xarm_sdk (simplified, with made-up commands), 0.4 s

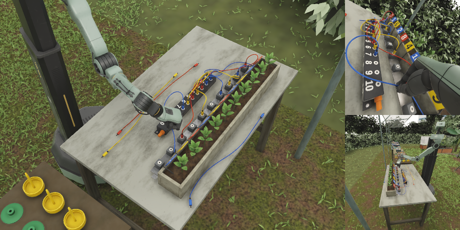R 211 -673 896, 1 -1 -100, 91 -40 1, 0, tips 19 47 150, 22 65 151, 8 53 78, -13 50 70. Base. Camera -379 -1541 2270, 36 52 -77, 83 -56 0
arm.set_servo_cartesian([211.0, -672.7, 896.3, 179.6, 0.1, 66.1])
arm.set_gripper_position(0)
arm.move_thumb(19.4, 47.1, 150.0)
arm.move_index(21.8, 65.5, 151.2)
arm.move_middle(8.0, 52.9, 78.3)
arm.move_ring(-13.5, 49.9, 70.1)
base.move(0.0, 0.0, 0.0)

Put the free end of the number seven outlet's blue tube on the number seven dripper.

arm.set_servo_cartesian([198.7, -655.5, 980.2, 179.8, -0.1, 56.7])
arm.set_gripper_position(2)
arm.move_thumb(20.3, 62.2, 146.0)
arm.move_index(23.8, 51.6, 147.2)
arm.move_middle(8.1, 53.9, 77.1)
arm.move_ring(-13.5, 51.3, 67.8)
base.move(0.1, 0.0, 0.0)
